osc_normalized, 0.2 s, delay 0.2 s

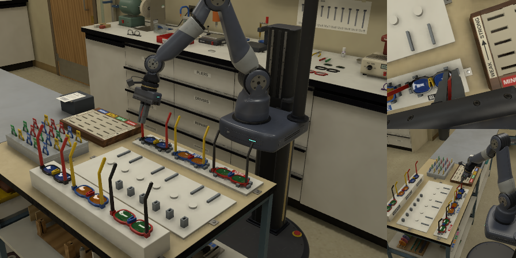R 451 -253 94, 34 -1 -94, -2 -100 0, 4. Base. Camera 1452 892 730, -69 -60 -41, -66 75 1

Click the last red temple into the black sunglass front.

[0.000, 0.005, 0.009, 0.000, 0.000, 0.000, 0.61, 0.000, 0.000, 0.000]
